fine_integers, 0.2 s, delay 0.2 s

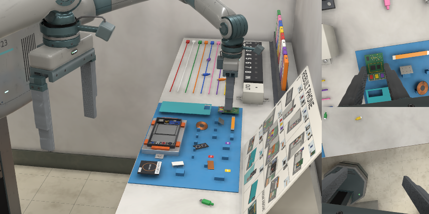R 523 -322 314, 0 0 -100, 0 -100 0, 128. L 585 453 37, 0 0 -100, 28 -96 0, 39. Base. Camera 1047 -1011 768, -39 81 -44, 90 43 -1
52337,-32239,31398,31399,-13,-31,12800,58529,45333,3708,31089,4436,-48,3946,0,0,0

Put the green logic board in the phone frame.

52328,-32264,31392,31415,-14,-35,12800,58562,45337,2969,31110,4444,11,3946,-7,-1,-2
